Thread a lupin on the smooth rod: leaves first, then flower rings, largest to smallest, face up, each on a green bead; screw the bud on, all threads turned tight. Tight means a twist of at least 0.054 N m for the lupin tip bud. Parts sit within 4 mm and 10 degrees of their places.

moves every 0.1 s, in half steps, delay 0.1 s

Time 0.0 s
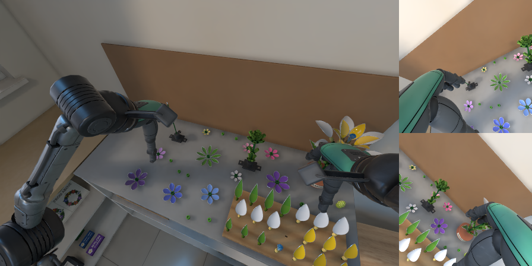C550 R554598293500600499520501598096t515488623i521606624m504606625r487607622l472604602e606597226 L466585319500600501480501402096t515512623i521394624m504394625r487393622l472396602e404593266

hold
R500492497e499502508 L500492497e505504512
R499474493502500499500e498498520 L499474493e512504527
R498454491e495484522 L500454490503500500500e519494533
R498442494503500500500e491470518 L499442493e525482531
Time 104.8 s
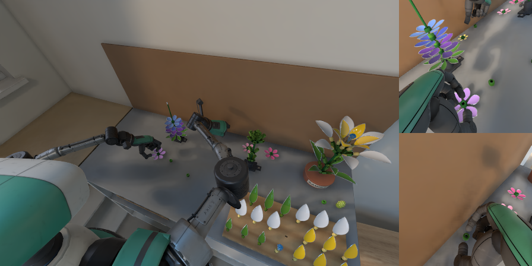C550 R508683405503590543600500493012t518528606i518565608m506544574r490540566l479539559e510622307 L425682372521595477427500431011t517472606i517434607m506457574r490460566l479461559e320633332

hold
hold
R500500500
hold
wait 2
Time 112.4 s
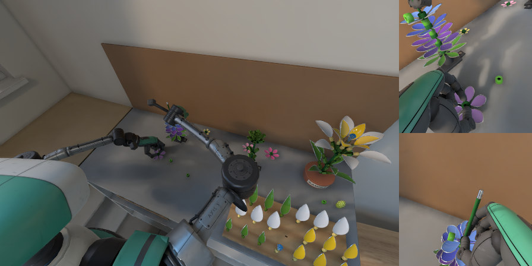C550 R452658402459590517539500592000t518538605i519554607m506545563r490543556l478542551e515613303 L427691378521595477427500431003t518467606i519441608m507457569r490460561l479460555e324635334

Lt500492496i501508496m500500497r500499498l500500498
hold
hold
Rt500503499i500496498 Lt500495498i501505498r500500499
Rt500501500i500499500 Lt500499500i500501500m500500501r500501500
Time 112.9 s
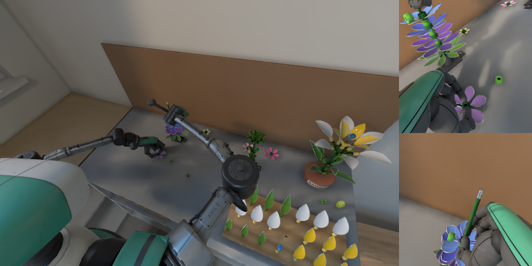C550 R452658402459590517539500592000t518538605i519554607m506545563r490543556l478542551e515613303 L427691377521595477427500431003t518467607i518441608m507457565r490459558l479460553e324635334

Rt500499500i500501500 Lt500501500i500499500l500500501
Rt500498500i500502500 Lt500502500i500498500r500500501
Rt500497500i500502500 Lt500503500i500497500
Rt500497500i500503500 Lt500503500i499497500
R500496500t500492502i499509500m500499503r500498502l500499502 L500498500t500503500i499495500m500500503r500500502l500500502
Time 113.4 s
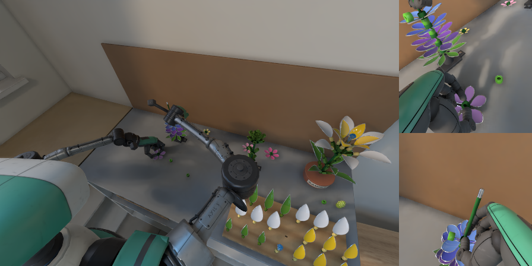C550 R452658402459590517539500592000t518536605i519556607m506545563r490543556l478542551e515614303 L427691378521595477427500431006t518469606i518440608m507457566r490460559l479460553e324635334

Rt500494502m500499507r500498504l500499503 Lm500500506r500500504
Ri499506501m500499508r500497504l501497504 Lm500500506r500500504
Rm500500506r500499506l501499505 Lm500500504r500500504l500500502
Rm500500504 Lm500500502
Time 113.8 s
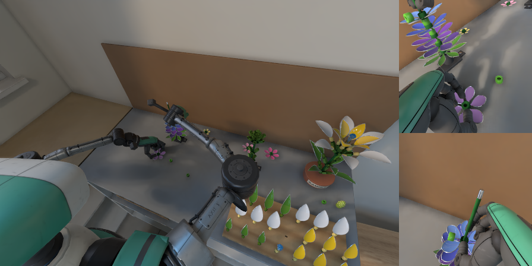C550 R452658402459590517539500592010t518529606i518565608m506543570r490540560l479539555e515613303 L427691378521595477427500431011t518472606i517435608m507457572r491460563l478460556e324635334

Rt500499500m500500503r500500504l500500503 Lm500500502r500500502l500500502
R503494497 L501490502l500500502
R512484493r500500502l500500502 L501470504499498498500l501501502
R526476484500498500500 L503444510496492495500l501501502
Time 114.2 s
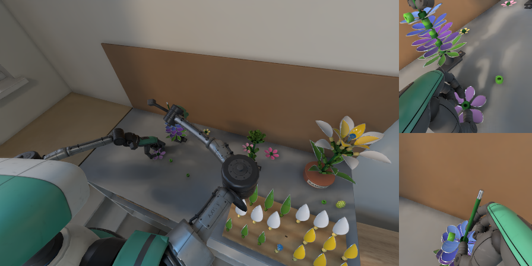C550 R452657402459590517539500592011t518529606i518565608m506543574r490540565l478539558e515613303 L427690378521595477427500431011t518472606i517434608m507457574r491460565l478460558e324635334

R539478465499492498500 L504426520491482492500
R542488447497484497500 L507418531487474487500
R537502431499474496500 L508420535486470483500
R529518425499466496500 L511426535488468482500e502480506
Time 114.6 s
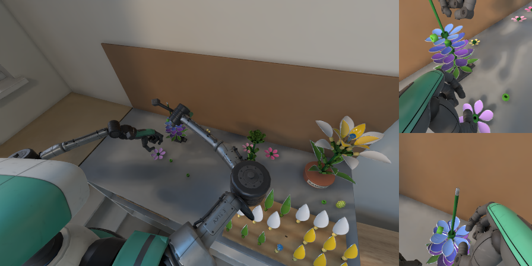C550 R459654394460591514532500595011t518528606i518565608m506543574r490540566l478539560e524613294 L429675383531592475438500422011t518472606i517434608m507457574r491460566l479461560e324631335

R520532424499464496500 L511430535488468482500e502478506
R514538426499464496500 L515432537488470482500
R509544426498464494500 L520436538489470480500
R510544427498464494500e525508448 L529442541492468481500
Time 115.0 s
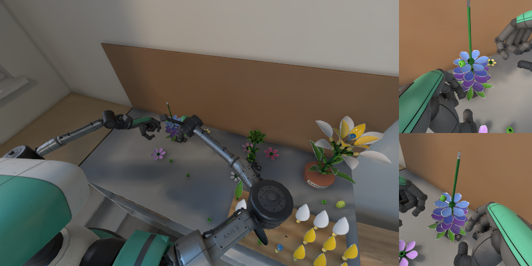C550 R463660379461592504508499600011t518528606i518565608m506543574r490540566l478539560e531616281 L432661390548584476456499410011t518472606i517434608m507457574r491460566l479461560e325628337

R508546428499464496500 L540452542493468479500
R510544430500464497500 L543464540495472481500
R508546428499464496500 L539480532496480485500
R508544428501464494500 L529490523497486490500
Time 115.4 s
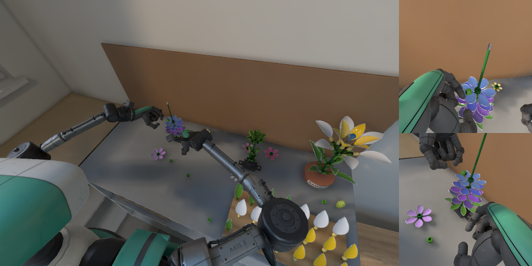C550 R465669363464593494483500599011t518528606i518565608m506543574r490540566l478539560e535618271 L440651398563576483475500403011t518472606i517434608m507457574r491460566l479461560e332627340

R506544428501464494500 L515498511
R506544428501466494500 L504498502
R507544430502466496500 L500498500502498499500
R508538437502468496500
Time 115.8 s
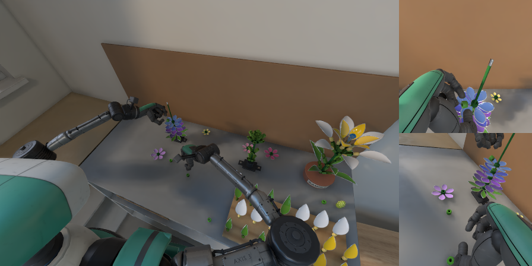C550 R467678349470594486460500591011t518528606i518565608m506543574r490540566l478539560e537620262 L443650401567573485479499402011t518472606i517434608m507457574r491460566l479461560e334628340

R506530451502474496500
R505520468500484497500
R502510483500492500500
hold
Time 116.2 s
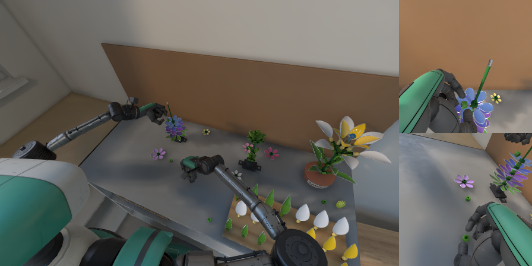C550 R468684340474595483446500584011t518528606i518565608m506543574r490540566l478539560e538621258 L443650401567573486480500402011t518472606i517434608m507457574r491460566l479461560e334628340

hold
hold
L505510509500502500500
L511522517
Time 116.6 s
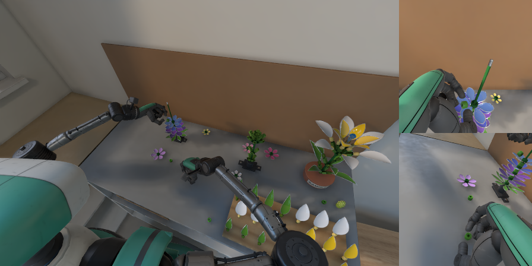C550 R468684339474595483445500584011t518528606i518565608m506543574r490540566l478539560e538621258 L444651401567573486479500402011t518472606i517434608m507457574r491460566l479461560e334628340

L512528518500502500500
L510526512501502502500
L504522507
L501520502
